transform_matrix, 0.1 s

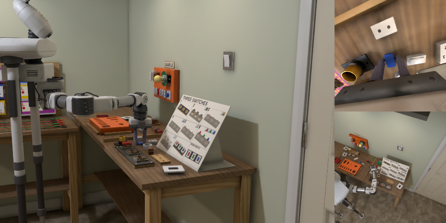R 694 -32 868, 0 0 -100, 98 22 0, 33. Base. Camera 688 -1881 1348, 8 98 -17, 100 -8 1
matrix: -0.218 0.976 -0.001 0.694 0.976 0.218 -0.001 -0.032 -0.001 -0.001 -1.000 0.868; gripper: 0.033
base: 0.000 0.000 0.000

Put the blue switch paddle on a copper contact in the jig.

matrix: -0.218 0.976 0.000 0.694 0.976 0.218 -0.001 -0.032 -0.001 -0.001 -1.000 0.868; gripper: 0.019
